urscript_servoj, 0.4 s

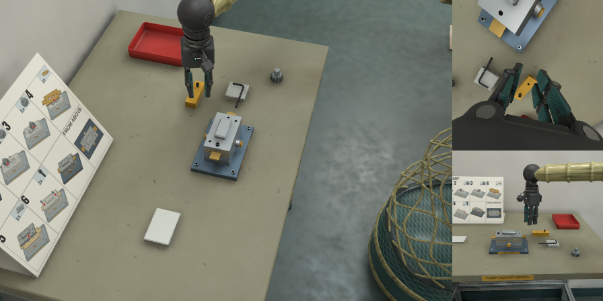R joints 112 20 67 69 114 84 -46, 909 -59 107, 0 0 -100, 100 0 0, 30. Torso joints 505. Camera 931 1039 1132, -6 -65 -76, -100 8 0
servoj([1.9462, 0.3491, 1.1763, 1.2109, 1.9903, 1.4635, -0.7979])
rq_move(187)
set_torso([0.505])

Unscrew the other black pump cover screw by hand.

servoj([1.9693, 0.1775, 1.1626, 1.1225, 2.0675, 1.4648, -0.2818])
